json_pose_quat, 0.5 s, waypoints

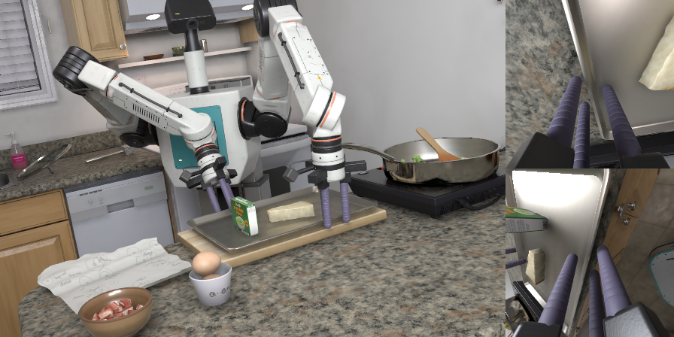R 465 218 30, 40 40 -82, 32 -91 -28, 38. L 561 500 39, -2 -2 -100, -71 -70 3, 40. Camera 1677 731 424, -92 -33 -21, -31 94 -13
{"right": {"position": [0.465, 0.218, 0.030], "rotation": [0.180, -0.947, -0.123, -0.236], "gripper": 0.038}, "left": {"position": [0.561, 0.500, 0.039], "rotation": [0.015, 0.923, -0.384, -0.006], "gripper": 0.040}}

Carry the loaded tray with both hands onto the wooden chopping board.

{"right": {"position": [0.452, 0.204, 0.066], "rotation": [0.180, -0.947, -0.122, -0.237], "gripper": 0.040}, "left": {"position": [0.565, 0.500, 0.082]}}
